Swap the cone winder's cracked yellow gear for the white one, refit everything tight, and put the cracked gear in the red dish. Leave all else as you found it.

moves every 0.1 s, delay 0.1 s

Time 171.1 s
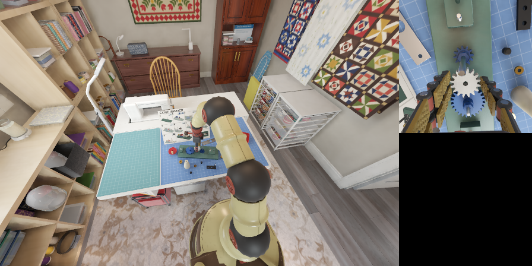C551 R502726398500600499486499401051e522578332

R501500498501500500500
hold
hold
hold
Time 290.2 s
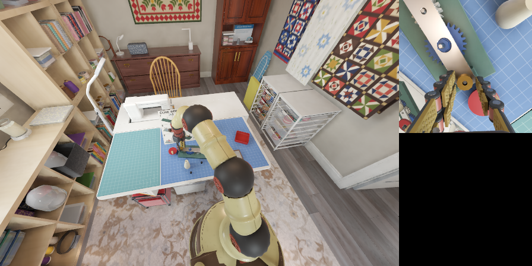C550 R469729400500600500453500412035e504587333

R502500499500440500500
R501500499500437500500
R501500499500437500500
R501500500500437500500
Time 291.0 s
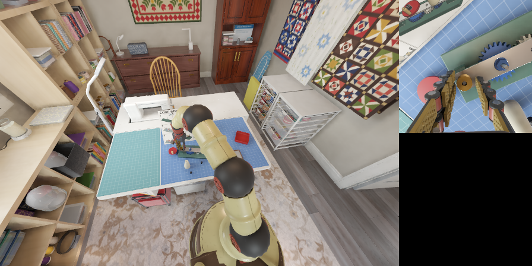C551 R469729400500600500593500464035e504587333

R501500500500437500500
R500500499500437500500
R501501499500437500500
R501501499500437500500
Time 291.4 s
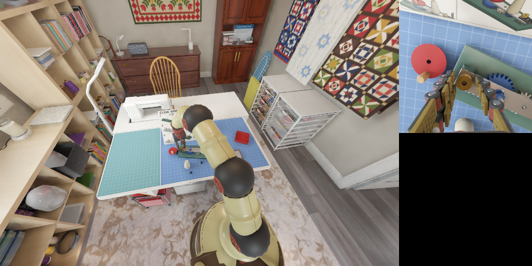C551 R469729400500600500587500550035e504587333

R501500500500437500500
R500500500500436500500
R500500499500436500500
R501500499500437500500
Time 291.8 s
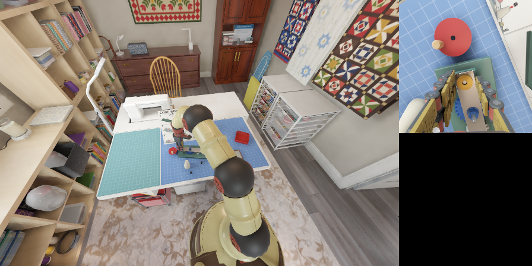C550 R469729401500600500515500599035e504587333

R501500499500437500500
R501500499500437500500
R501501498500437500500
R501500499500440500500
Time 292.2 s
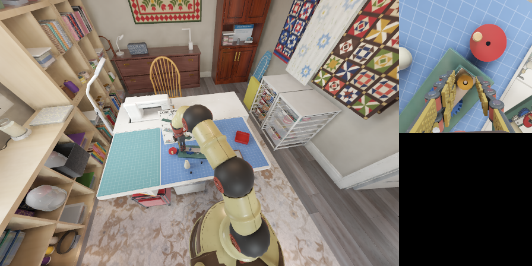C550 R469729400500600500432500574035e504587333

R501500499500444500500
R501500499500461500500
R501501499500482501500
hold
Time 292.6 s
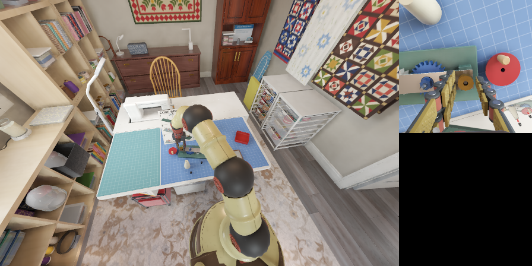C551 R469729400500600500400500508035e504587333

R501500500500500500500
hold
R501500499
R501500499500500500480
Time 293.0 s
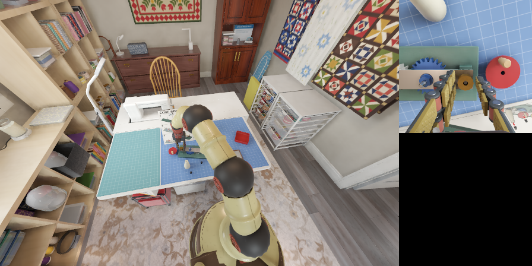C551 R469729400500600500400500504035e504587333

hold
R501500499
hold
hold
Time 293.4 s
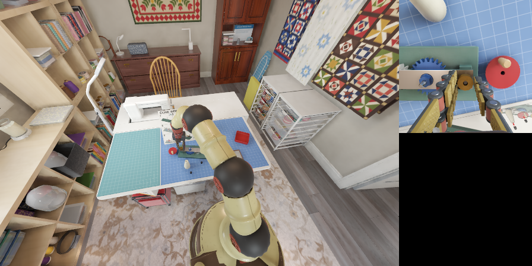C551 R469729400500600500400500504026e504587333

hold
hold
hold
hold
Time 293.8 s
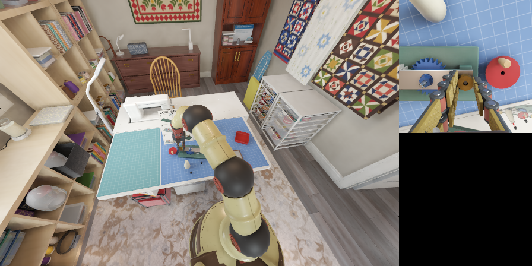C551 R469729400500600500400500504025e504587333

R501500499500514501500
R501501500500533500500
R501501500500549500500
R502501500501557500500
